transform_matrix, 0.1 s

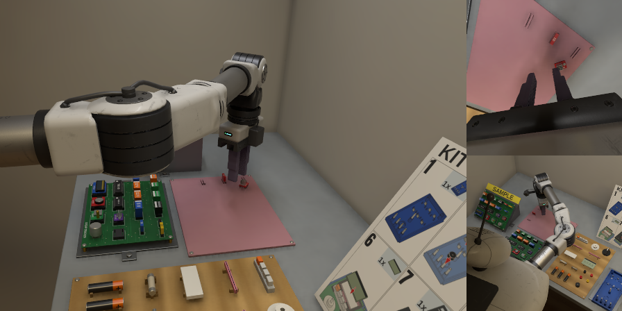R 852 128 907, -1 0 -100, 82 57 -1, 29. Camera 496 -552 1293, 41 81 -41, 91 -42 7
matrix: -0.572 0.820 -0.011 0.852 0.820 0.573 -0.001 0.128 0.006 -0.009 -1.000 0.907; gripper: 0.029

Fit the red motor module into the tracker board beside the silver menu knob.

matrix: -0.655 0.756 -0.003 0.878 0.756 0.655 -0.002 0.142 0.000 -0.003 -1.000 0.898
